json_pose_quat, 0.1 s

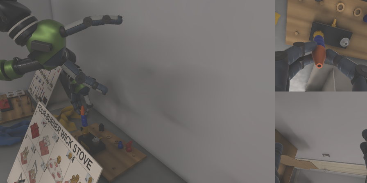R 650 -272 470, 97 -8 -24, 24 -2 97, 126, tips 0 -75 146, 12 74 147, -12 74 147. L 556 102 160, 4 -1 -100, 66 -75 4, 11, tips 0 13 144, 12 -15 146, -12 -15 145. Base. Camera 632 -699 562, 17 91 -37, 98 -19 0
{"right": {"position": [0.650, -0.272, 0.470], "rotation": [0.456, 0.579, 0.533, 0.416], "gripper": 0.126, "thumb": [0.000, -0.075, 0.146], "index": [0.012, 0.074, 0.147], "middle": [-0.012, 0.074, 0.147]}, "left": {"position": [0.556, 0.102, 0.160], "rotation": [0.014, 0.934, 0.356, 0.016], "gripper": 0.011, "thumb": [0.000, 0.013, 0.144], "index": [0.012, -0.015, 0.146], "middle": [-0.012, -0.015, 0.145]}, "base": [0.000, 0.000, 0.000]}

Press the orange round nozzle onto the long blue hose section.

{"right": {"position": [0.652, -0.272, 0.470]}, "left": {"position": [0.556, 0.103, 0.166], "rotation": [0.013, 0.934, 0.356, 0.013], "gripper": 0.000, "thumb": [0.000, -0.015, 0.127], "index": [0.012, 0.010, 0.135], "middle": [-0.012, 0.008, 0.134]}}
